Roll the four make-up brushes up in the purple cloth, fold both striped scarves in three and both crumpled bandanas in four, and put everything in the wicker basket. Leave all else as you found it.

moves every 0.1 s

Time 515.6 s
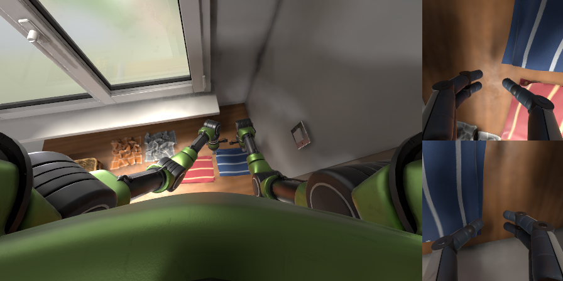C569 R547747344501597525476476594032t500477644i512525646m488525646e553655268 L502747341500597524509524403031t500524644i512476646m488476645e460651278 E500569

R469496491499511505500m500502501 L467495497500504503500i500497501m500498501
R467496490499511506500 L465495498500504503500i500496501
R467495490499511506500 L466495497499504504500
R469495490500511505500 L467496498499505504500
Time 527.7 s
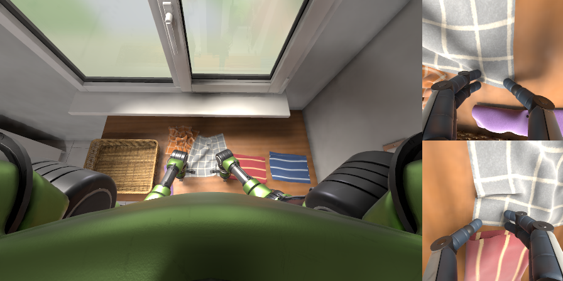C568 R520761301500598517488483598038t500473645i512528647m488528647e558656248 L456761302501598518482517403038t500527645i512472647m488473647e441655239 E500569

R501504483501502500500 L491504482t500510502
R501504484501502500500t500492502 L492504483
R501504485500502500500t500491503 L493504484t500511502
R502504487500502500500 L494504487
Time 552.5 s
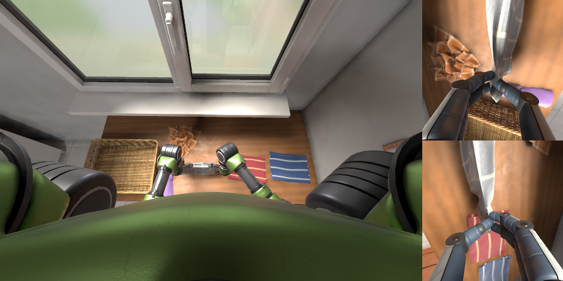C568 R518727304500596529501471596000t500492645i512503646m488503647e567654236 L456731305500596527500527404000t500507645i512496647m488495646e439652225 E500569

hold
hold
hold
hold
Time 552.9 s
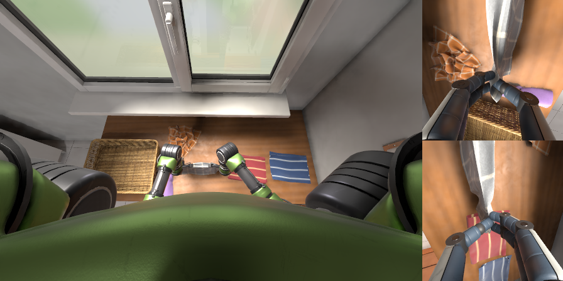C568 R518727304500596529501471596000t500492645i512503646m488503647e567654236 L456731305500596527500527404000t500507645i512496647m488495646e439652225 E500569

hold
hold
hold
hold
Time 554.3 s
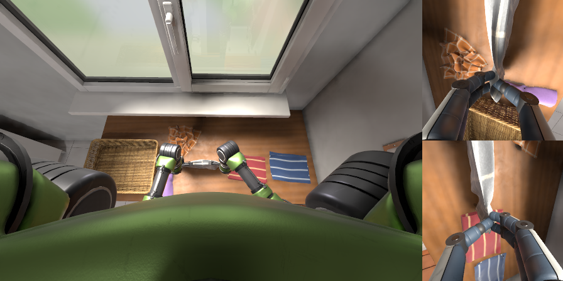C568 R518722307500594534501466594000t500492645i512503646m488503647e568654236 L456726307501595532500532405000t500507645i512496647m488495646e438651223 E500569

R500499500
hold
hold
hold
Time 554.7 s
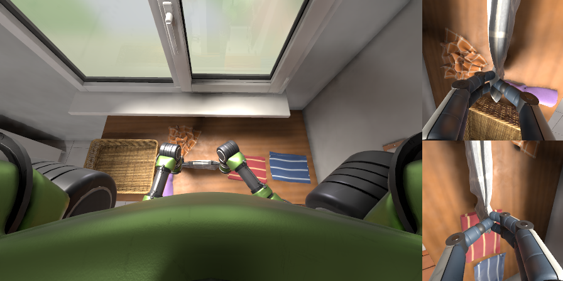C568 R518722308500594534501466594000t500492645i512503646m488503647e568654235 L456726307501595532500532405000t500507645i512496647m488495646e438651223 E500569

hold
hold
hold
hold
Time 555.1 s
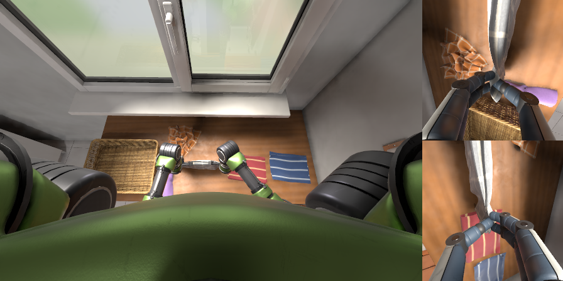C568 R518722307500594534501466594000t500492645i512503646m488503647e568654235 L456726307501595532500532405000t500507645i512496647m488495646e438651223 E500569

hold
hold
hold
hold
R500502497 L500501497
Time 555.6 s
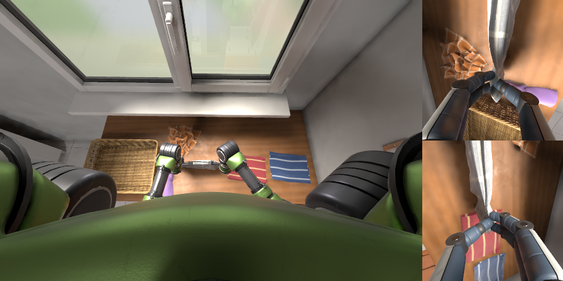C568 R518722307500594534501466594000t500492645i512503646m488503647e568654235 L456726307501595532500532405000t500507645i512496647m488495646e438651223 E500569

R500504494499500500500 L500503495499500500500
R501508490497500500500 L500506491498500500500
R501511487497500500500 L500509489497500500500
R500514485497500500500 L500512486497500500500
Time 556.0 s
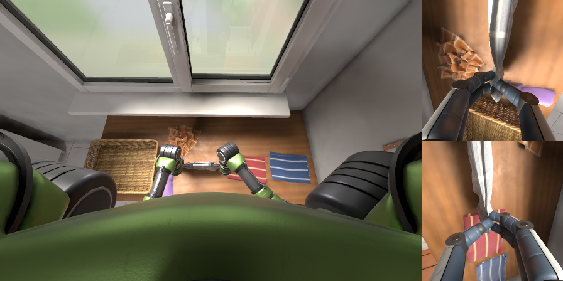C568 R518724305500595532501468595000t500492645i512503646m488503647e568654235 L456727305501595530500530405000t500507645i512496647m488495646e438651222 E500569

R500516483497500500500 L500513485497500500500
R500516483497500500500 L500514485497500500500
R501516483496500500500 L500514485497500500500
R501517483 L500515485497500500500
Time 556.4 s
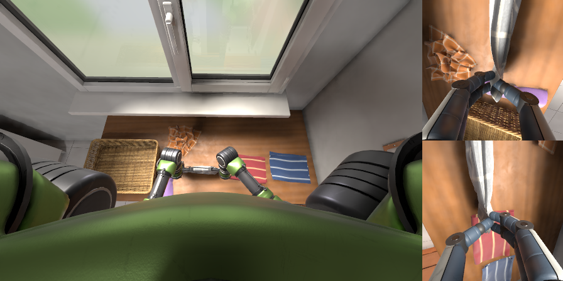C568 R518730299501596528501472596000t500492645i512503646m488503647e570653234 L456732300500596527500527404000t500507645i512496647m488495646e437650221 E500569

R500517483497500500500 L500516484497500500500
R500517483497500500500 L500516484497500500500
R500517483497500500500 L499516484497500500500
R501517483496500500500 L499516485497500500500
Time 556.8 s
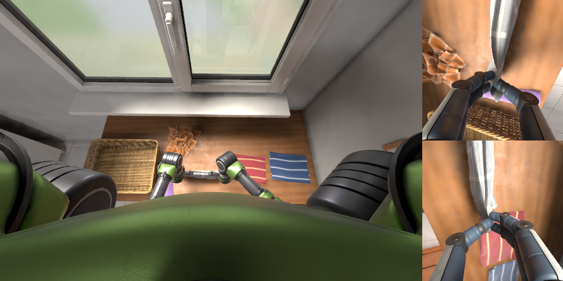C568 R518736294501597525501475597000t500492645i512503646m488503647e572653234 L456738294500597523500523403000t500507645i512496647m488495646e436650220 E500569

R500517483 L500516485497500500500
R500517483497500500500 L500515485497500500500
R500517483497500500500 L500515485497500500500
R501517483497500500500 L500515484497500500500
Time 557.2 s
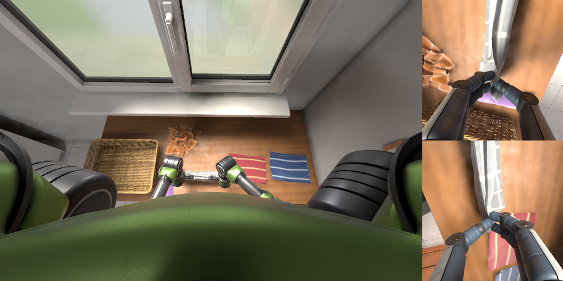C568 R518741289501598522501478598000t500492645i512503646m488503647e573653235 L456743290500598520500520402000t500507645i512496647m488495646e436650220 E500569

R501517483497500500500 L500515484
R501517483497500500500 L500515484498500500500
R500517483497500501500 L500515485498500500500
R500516483497500501500 L500515485497500500500
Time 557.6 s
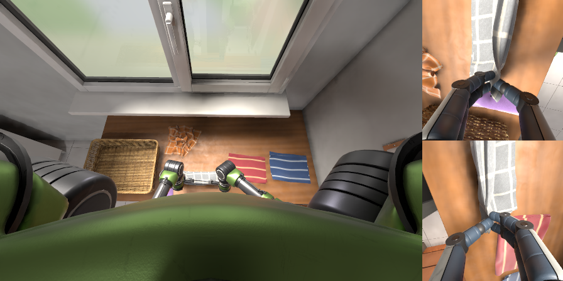C568 R518747283501598519501481598000t500492645i512503646m488503647e574653235 L456748285500598517500517402000t500507645i512496647m488495646e435649219 E500569

R500516483497500500500 L500515485
R500516483497500500500 L500515484498500500500
R500517484497500500500 L500515485498500500500
R501516484497500500500 L500515485
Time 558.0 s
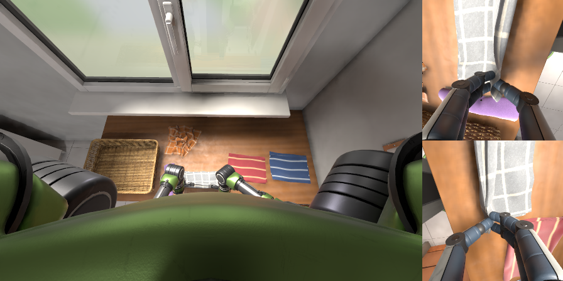C568 R518754276501599515501485599000t500492645i512503646m488503647e574653237 L456754279500599514500514401000t500507645i512496647m488495646e433649219 E500569

R500515485 L500514486498501500500
R500512487498500500500 L500511489
R500509491 L500508492498500500500
R500505495 L500504495
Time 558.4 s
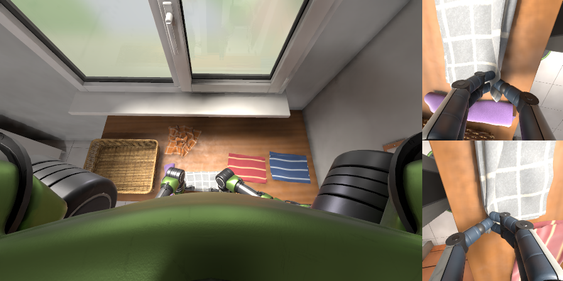C568 R518758272501599513501487599000t500492645i512503646m488503647e574653238 L456758275500599512500512401000t500507645i512496647m488495646e433649220 E500569

L500502497
L500501499500500500500
hold
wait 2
R500500497499500500500t500516491i500488493m500487493 L500500497499500500500t500481490i500515492m500513493
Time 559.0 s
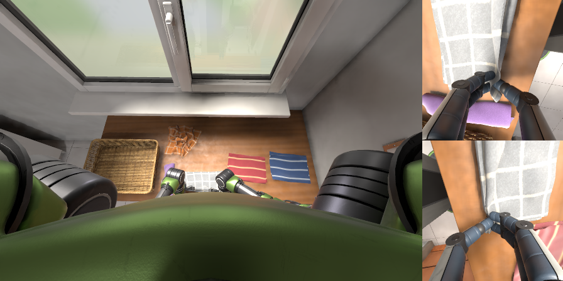C568 R518759271501599512501488599000t500492645i512503646m488503647e574653239 L456759274500599512500512401000t500507645i512496647m488495646e433650220 E500569

R500501494498500500500t500501497i500503498m500503498 L500500494498500500500t500498497i500499497m500498498
R500501491497500500500t500483500i500516500m500516499 L501501492t500517500i500481499m500482500
R500501491497500500500t500477501i500523501m500522500 L501501491497500500500t500524501i500478500m500476501
R500501491497500501500t500478502i500525501m500525501 L500501491t500524501i500476501m500478501
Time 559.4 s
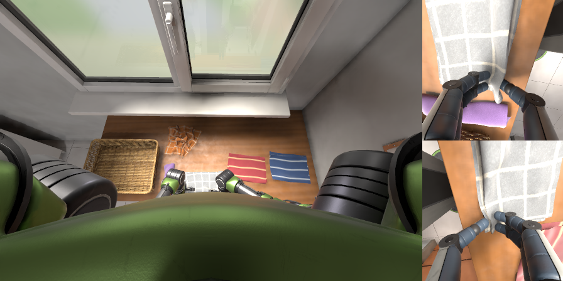C568 R518759269501599510501490599009t500485644i512511646m488510645e575653239 L456759272500599510500510401011t500515645i512488646m488486646e432649220 E500569

R500501491t500489501i500515501m500516501 L500501491497500500500t500512500i500486500m500488500
R500501491498500500500i500507500 L500501491t500504500i500494500m500496500
R500501491498500500500m500502500 L500500491498500500500
R500500491498500500500 L500500491498500500500
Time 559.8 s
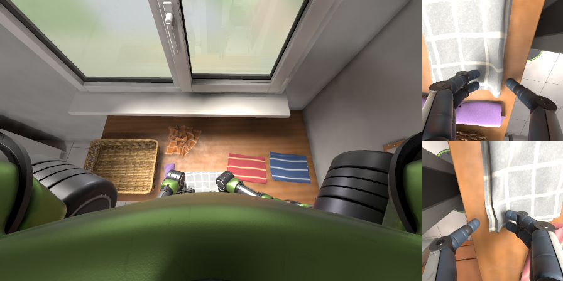C568 R518759266501600507501493600044t500469646i512530647m488530647e575653239 L456759269500600507500507400045t500532645i512470647m488470647e431649220 E500569

R500500491498500500500 L500500491498500500500t500499500
R500500491498500500500 L500500491498500500500
R501500491497500500500 L500500490498500500500
R501500490 L500500490498500500500
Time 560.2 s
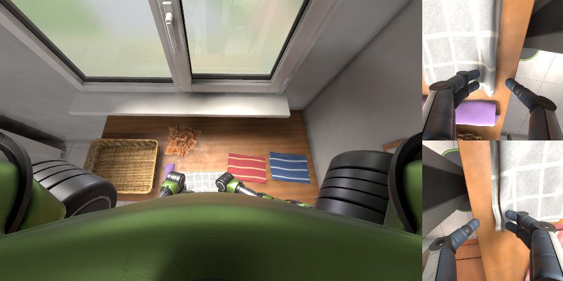C568 R518760263501600505501495600044t500469646i512530647m488530647e576653239 L456759266500600505500505400044t500531646i512470647m488470647e430649219 E500569

R500500490497500500500 L500500491498500500500
R500500491 L500500492498500500500
R500499492 L500499492
R500497493 L500497492
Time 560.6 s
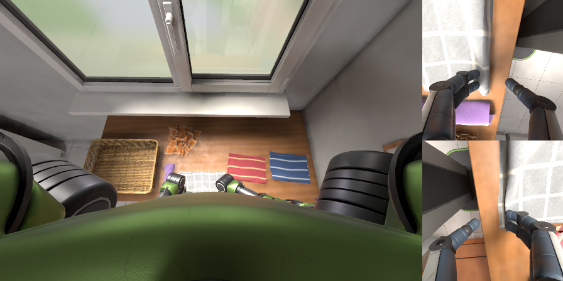C568 R518760260501600502501498600044t500469646i512530647m488530647e577653240 L456759263500600502500502400044t500531646i512470647m488470647e429648219 E500569

R500495493 L501494493
R500493494501500500500 L500493495501500500500
R500491496 L500492496
R500491498502500500500 L500492498502500500500
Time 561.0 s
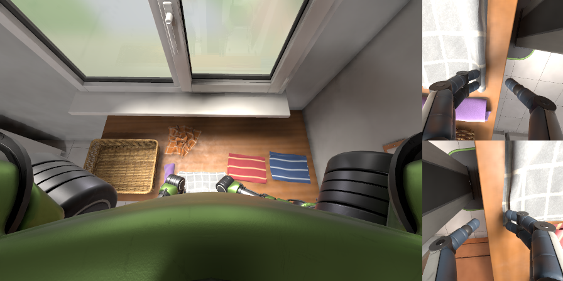C568 R518757258501600503501497600044t500469646i512530647m488530647e580652240 L456757261500600503500503400044t500531646i512470647m488470647e426647217 E500569

R500491500502500500500 L501491499502500500500
R500492500502500500500 L500491500502500500500
R500492501502500500500 L500491501502500500500
R500491501502500500500 L500491501502500500500
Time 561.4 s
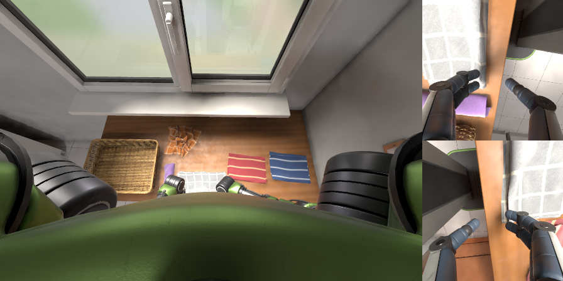C568 R518754258501600505501495600044t500469646i512530647m488530647e582651240 L456754261500600505500505400044t500531646i512470647m488470647e424646215 E500569

R500491502502500500500 L500491502502500500500
R500491503502500500500 L500491502502500500500
R500491503502500500500 L500491504502500500500
R500494503
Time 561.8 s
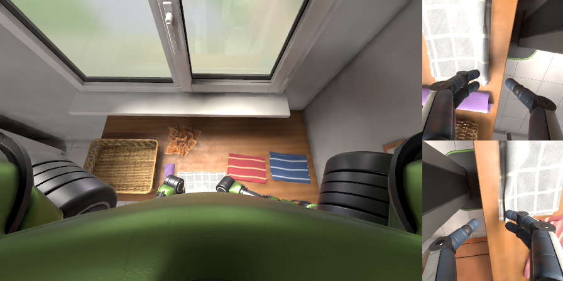C568 R518751259501600508501492600044t500469646i512530647m488530647e584651239 L456751261500600508500508400044t500531646i512470647m488470647e422644213 E500569

hold
R500499501
hold
hold
R500499503500502500500 L501500501500503500500
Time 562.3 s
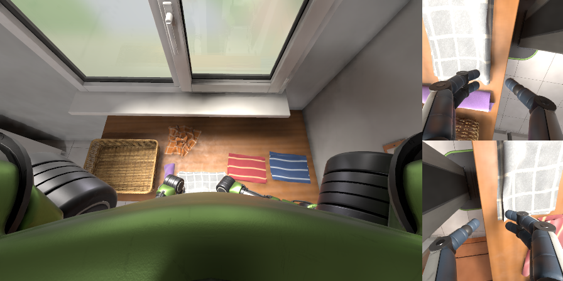C568 R518751259501600508501492600044t500469646i512530647m488530647e584651239 L456751262500600508500508400044t500531646i512470647m488470647e422644213 E500569

R499499506500506501500 L502500501500506500500
R499499511499510501500 L504500502501510500500
R498499515499514501500 L505499503501514500500
R497499518499517501500 L507499504501517500500
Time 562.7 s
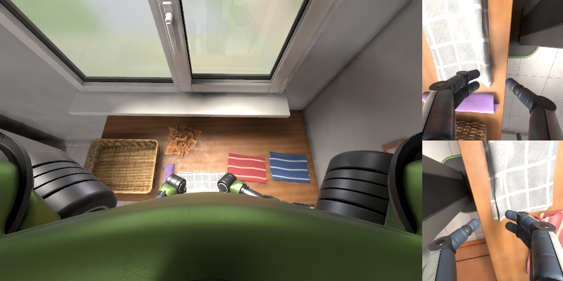C568 R517750263501600507513493599044t500469646i512530647m488530647e583651236 L458750263501600509487509401044t500531646i512470647m488470647e420645216 E500569

R496499519499518501500 L508500505500518500500
R495499519499519501500 L508500504500519500500
R494499519499519501500 L509500504500519500500
R493499519499520501500 L510500504501520500500
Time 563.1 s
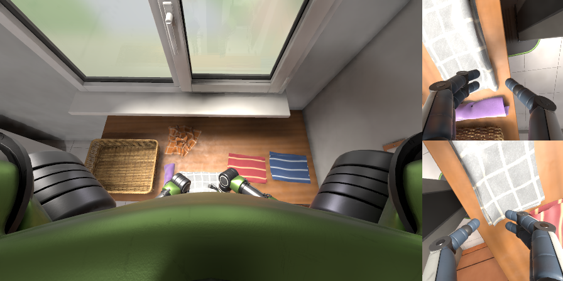C568 R516750269501600505535495593044t500469646i512530647m488530647e579651234 L461750264503600509466509407044t500531646i512470647m488470647e416646222 E500569

R492499519499520501500 L510500504501519500500
R492500518499519501500 L510500504500519501500
R492500517499519501500 L511500504500519501500
R492500517499519501500 L512500504500519501500
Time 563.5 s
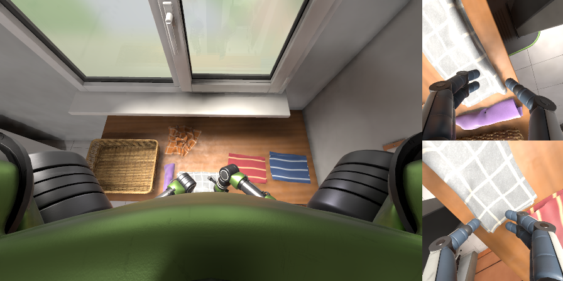C568 R513750275501600504553496584044t500469646i512530647m488530647e575652233 L464751265504600509448510415044t500531646i512470647m488470647e415648228 E500569

R491500517499520501500 L511500504501520501500
R489500517499520501500 L512500504501520501500
R488500517499519500500 L514500504500520501500
R487501516499519500500 L515500503500519502500
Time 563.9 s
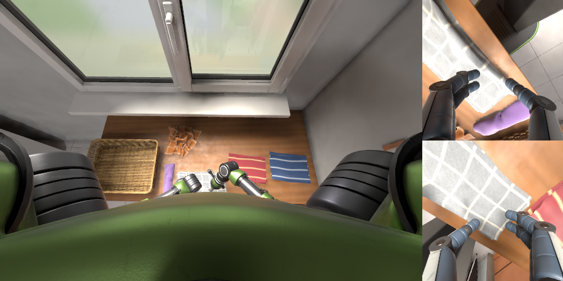C568 R509750281501600502574498568044t500469646i512530647m488530647e572653234 L469751267505600508427509432044t500531646i512470647m488470647e415650235 E500569

R486501516499519500500 L516501504500519502500
R484502516499519500500 L516501504501519502500
R483502516498519500500 L517502504500519502500
R481503515498520499500 L516502503500519502500
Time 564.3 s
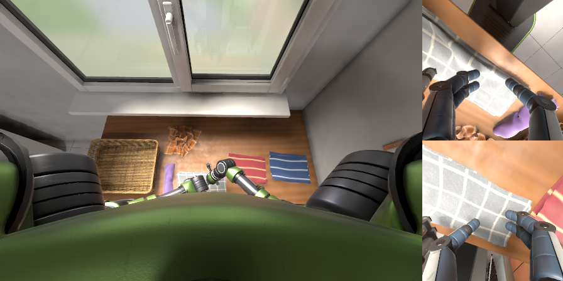C568 R504751286502600500586499552044t500469646i512530647m488530647e568654238 L473751268505600508415508448044t500531646i512470647m488470647e418652241 E500569

R480503515499520499500 L517503503500519502500
R479504514499519500500 L517503503501519502500
R479504513499519500500 L517503503501519502500
R478504511499519500500 L516503503500520502500
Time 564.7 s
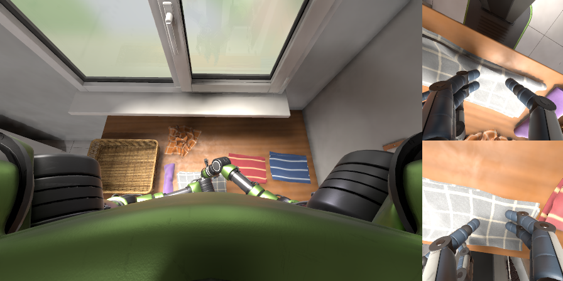C568 R496752292502600497596498528044t500469646i512530647m488530647e565655243 L480752269504600507404506471044t500531646i512470647m488470647e423653246 E500569

R477505510499519500500 L516504503500520502500
R476507508499519500500 L514506502500519502500
R476508507499517500500 L513508501501517502500
R479508505499514500500 L510508500501514502500
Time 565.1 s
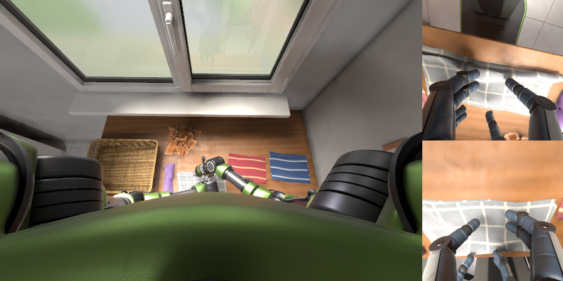C568 R488755294502600495600498507044t500469646i512530647m488530647e561656248 L484755270503600507400503493044t500531646i512470647m488470647e428655249 E500569

R484507503499510500500 L508506500501510502500
R491504501500506500500 L504504500500506501500
R496502500500503500500
hold
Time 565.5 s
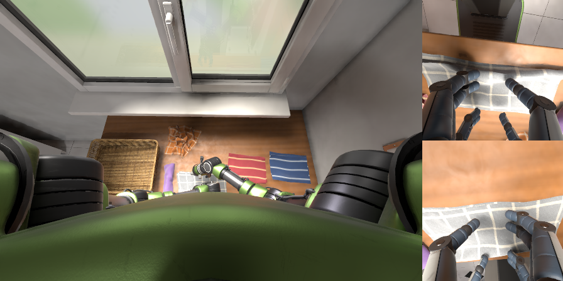C569 R485756295502600494600498499044t500469646i512530647m488530647e558656250 L486756270502600506400502500044t500531646i512470647m488470647e431655250 E500569

hold
hold
R500501500 L500501500
R500503500 L500503501
R501506500 L500506502
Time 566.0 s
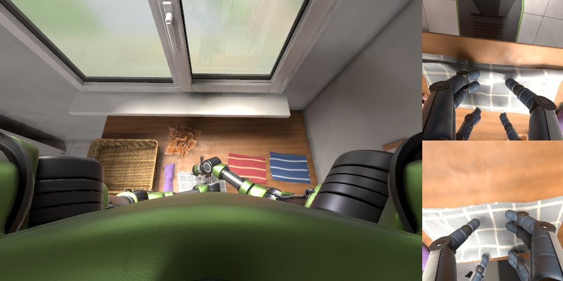C568 R485757295502600494600498499044t500469646i512530647m488530647e558656251 L486757270502600506400502500044t500531646i512470647m488470647e431655250 E500569

R501508500 L500509502
R501510500 L500510502
R500510501 L500510502
R501509500 L500509502
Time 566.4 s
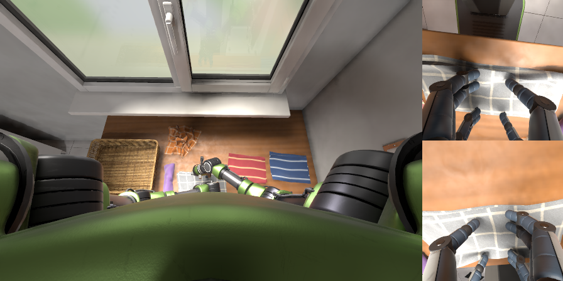C568 R485760296502600494600498499044t500469646i512530647m488530647e556656252 L486760271502600506400502500044t500531645i512470647m488470647e433656250 E500569

R500507500 L500507502
hold
hold
L500500499
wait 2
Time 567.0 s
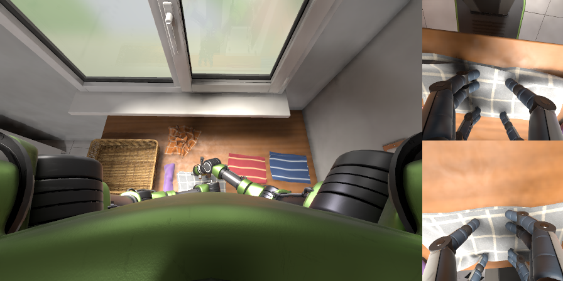C568 R485762296502600495600498499044t500469646i512530647m488530647e555656253 L486761272502600506400502500044t500531645i512470647m488470647e434656251 E500569

hold
R501501499 L500501500
R501502499
R500503499 L500502500
R500504499 L500502499
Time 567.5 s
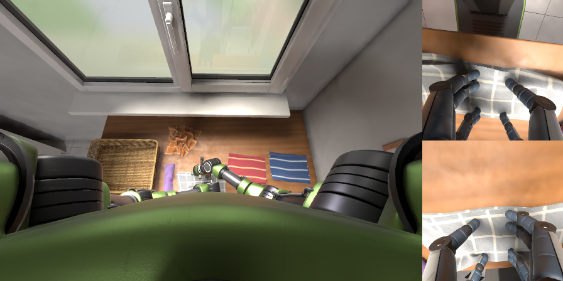C568 R485762296502600495600498499044t500469645i512530646m488530647e555656253 L486762272502600506400502500044t500531645i512470647m488470647e434656251 E500569

hold
R501503499
L500502500500500500500t500501500
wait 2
Rt500501500i500498500m500498500 Lt500499501i500502500m500502500
Rt500505500i500495500m500495500 Lt500496500i500505500m500505500
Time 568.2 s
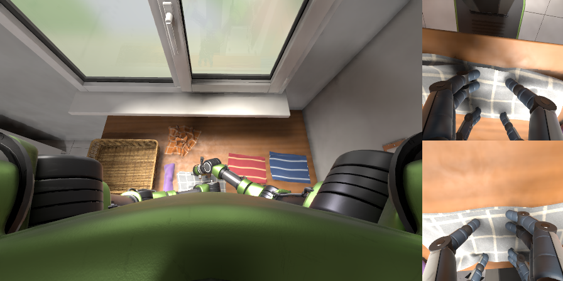C568 R485762296502600495600498499043t500470645i512530646m488529647e555656253 L486762272502600507400502500043t500531645i512471646m488471647e435656251 E500569

R501502499 Lm500505500
Rm500495500 Lt500495500i500505500m500505500
Rt500504500i500496500m500495500 Lt500496500i500505500m500505500
R501503499t500504500i500496500m500495500 Lt500496500m500505500
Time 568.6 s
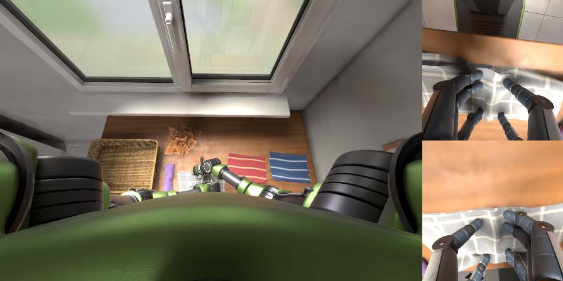C568 R485762296502600495600498499033t500475645i512526646m488523647e555656253 L486762272502600507400502500033t500526645i512476646m488477647e435656251 E500569

Rt500504500m500495500 Lt500496500i500505500m500505500
Rt500504500i500496500m500495500 Lt500496500m500505500
Rt500504500m500495500 Lt500496500i500505500m500505500
Rt500504501i500496501m500495500 Lt500496500m500505500
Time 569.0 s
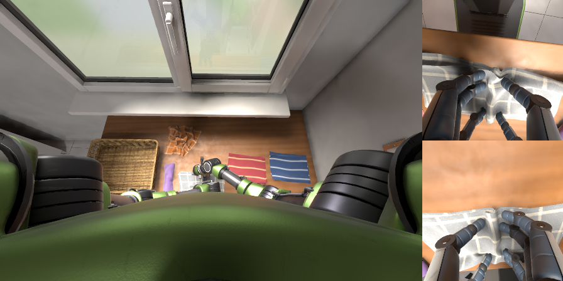C568 R485762296502600495600498499024t500479645i512523646m488517647e555656253 L486762272502600507400502500024t500523645i512480646m488483647e435656251 E500569

Rt500504501m500495500 Lt500496500i500504500m500505500
Rt500504501i500496501m500495500 Lt500496501i500504501m500505500
Rt500505500i500496500m500495500 Lt500496501i500504501m500506500
Rt500505500i500495500m500495500 L500503500t500496500i500505500m500506500
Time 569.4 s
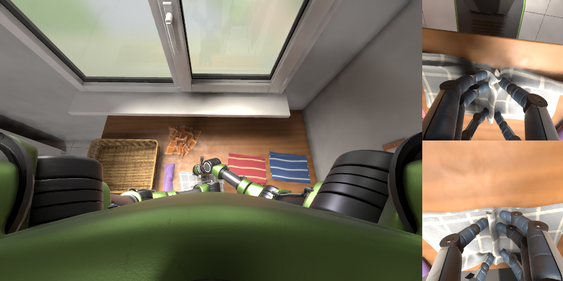C568 R485762296502600495600498499014t500484646i512520646m488512647e555656253 L486762272502600507400502500016t500519646i512483647m488489647e435656251 E500569

Rt500505500i500495500m500495500 L500503500t500495500i500506500m500506500
R501502499t500505500m500495500 Lt500495500i500506500m500506500
Rt500505500i500496501m500495500 L500502499t500495500i500505500m500506500
R501503499t500505500i500496501m500494500 Lt500495500i500505500m500506500
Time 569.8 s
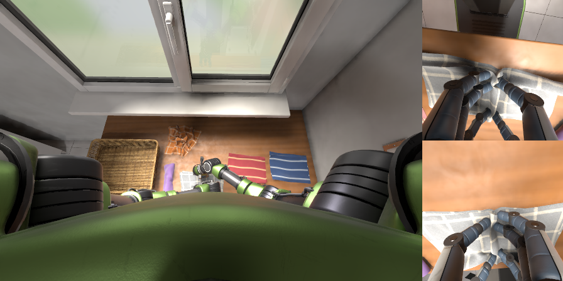C568 R485762296502600495600498499007t500488646i512516646m488508647e555656253 L486762272502600507400502500006t500514646i512488647m488494647e435656251 E500569

Rt500503500i500495500m500493499 L499502499t500495500i500506500m500506499
Rt500500499i500494500m500493499 Lt500497500
R501503499m500497498 Lt500500499i500506500
Ri500494499 Lt500500499i500507499
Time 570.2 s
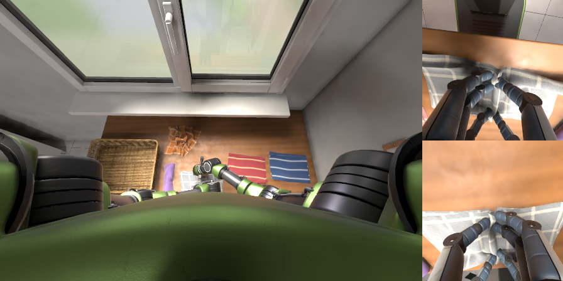C568 R485762296502600495600498499004t500487646i512512647m488505647e555656253 L486762272502600507400502500002t500514646i512492647m488497648e434656251 E500569

R501502499t500508497i500496498m500493497 Lt500492497i500506497m500507497
R500502499t500516493i500491496m500487494 Lt500483493i500510495m500512494
R500502499t500522489i500486493m500482491 Lt500476489i500515492m500517491
Rt500521489m500482491 Lm500518490
R500502499
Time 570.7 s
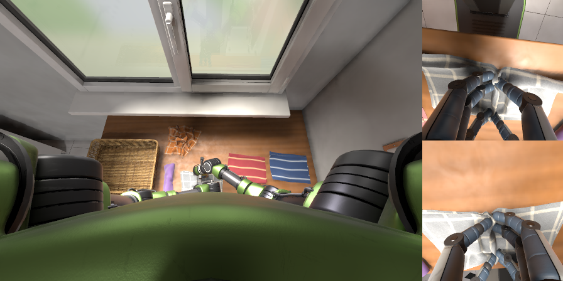C568 R485762296502600494600498499000t500491644i512509645m488505647e555656253 L486762272502600507400502500000t500512645i512493646m488498647e435656251 E500569

R500503499
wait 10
R501502499
L499503499
hold
Lt500478489
hold
hold
R500499499 L499499499
R500495499500500499500 L499494499500500499500
R499488499 L498487499500500497500
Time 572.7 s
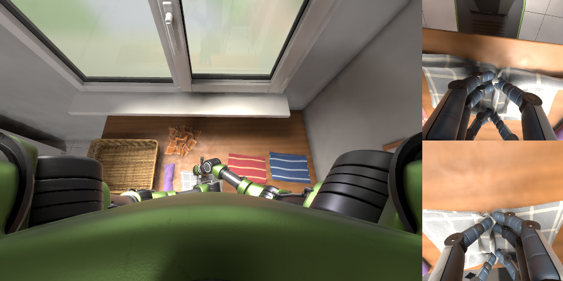C568 R485762295502600494600498499000t500492644i512509645m488505647e556656253 L486761272502600507400502500000t500512645i512493646m488498647e434656251 E500569

R499481499500500498500 L498481499500500496500
R498476499 L498476498500500495500
R498475499500500498500i500488495 L497476497500500495500
R499482499 L498482498
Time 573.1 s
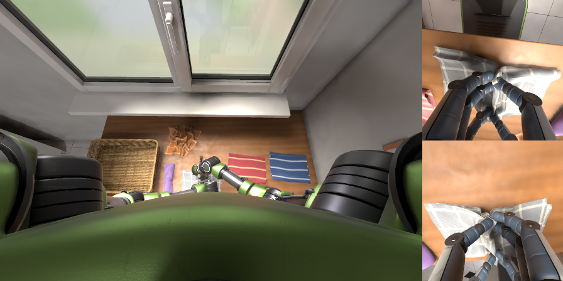C568 R485754295504600494600496499000t500492644i512508645m488505647e558656250 L485754271507600507400507500000t500512645i512493646m488498647e427654248 E500569

hold
L500497499
R500499500
hold
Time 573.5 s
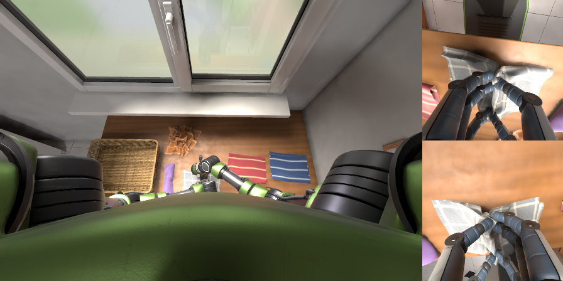C568 R485752295505600494600495499000t500492644i512508645m488505647e559656250 L485752271509599507400509500000t500512645i512493646m488498647e424654248 E500569

hold
hold
hold
hold
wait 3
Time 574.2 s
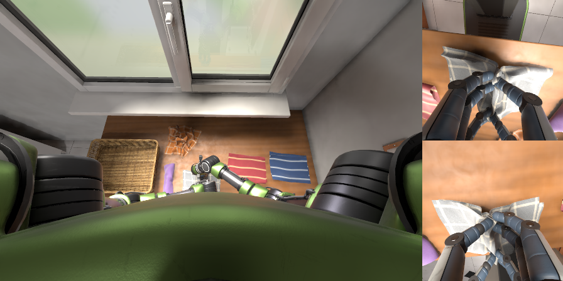C568 R485752295505600494600495499000t500492644i512508645m488505647e559656250 L485752271509599507400509500000t500512645i512493646m488498647e424654248 E500569

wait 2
R500499499 L500499499
R499491499501500499500 L499491499500500498500
R498482498 L497482498500500496500
R497476497500500498500 L495476497500500495500
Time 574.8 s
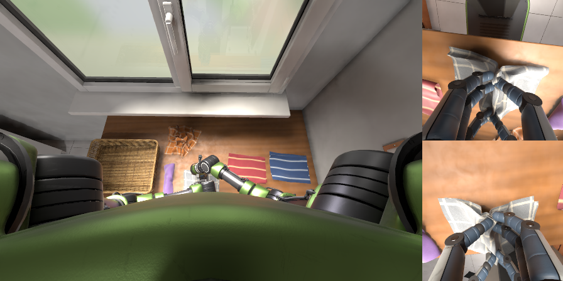C569 R484750295505600495600495499000t500492644i512508645m488505647e560656249 L485749271511599507401511500000t500512645i512493646m488498647e422653247 E500569

R496474496500500498500 L494474496500500495500
R494474496500500498500 L494474495500500494500
R494474495500500498500 L493474495500500494500
R494474495 L492474495500500494500
